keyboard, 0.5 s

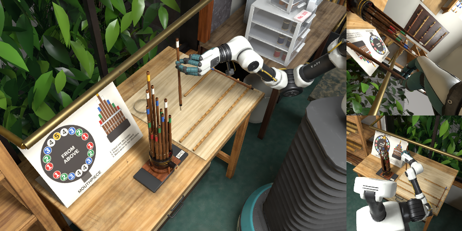R 24 764 893, -96 7 26, -27 -1 -96, 4, tips 15 38 125, 23 57 125, 6 57 125, -10 43 56, -22 42 51. Base. Camera 1136, 0 76 65, 100 0 0

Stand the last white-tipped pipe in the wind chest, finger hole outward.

> d2 r2 s3 x4 B -47 76 10.2
